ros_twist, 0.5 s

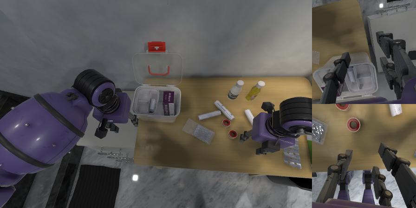R 503 -97 118, 0 1 -100, -27 -96 -1, 49. L 528 375 208, 4 1 -100, -1 100 1, 60. Camera 337 186 723, 46 14 -88, 8 -99 -11

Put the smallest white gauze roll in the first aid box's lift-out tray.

right_twist: {linear: {x: 0.000, y: 0.001, z: 0.000}, angular: {x: 0.00, y: 0.00, z: 0.00}}
right_gripper: {position: 0.049}
left_twist: {linear: {x: -0.025, y: 0.016, z: 0.001}, angular: {x: 0.00, y: 0.00, z: 0.00}}
left_gripper: {position: 0.060}
